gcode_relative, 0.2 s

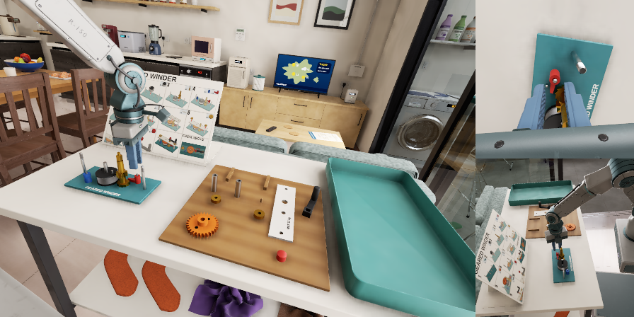R 503 135 78, 0 0 -100, -91 -42 0, 21. Camera 100 -329 406, 82 33 -46, 42 -90 10

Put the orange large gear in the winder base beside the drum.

G91 G1 X-2.0 Y-9.7 Z21.0 A0.0 B-0.1 C1.1 S21.4
